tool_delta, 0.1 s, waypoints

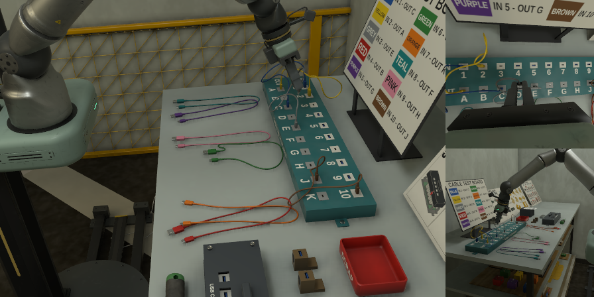R 158 533 1081, 37 92 -12, 12 -17 -98, 10. Camera 656, -3 55 83, 100 5 0

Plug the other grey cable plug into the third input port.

R530473540501506503490
